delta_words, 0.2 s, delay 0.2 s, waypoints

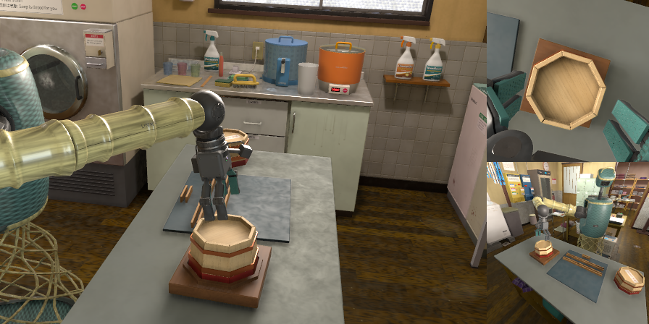R -23 529 940, 20 98 -3, -20 1 -98, 112. Camera 724, 2 40 91, 100 -4 0

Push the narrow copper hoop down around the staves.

R left 90 up 26 away 20 tipnear 1 tipright 6
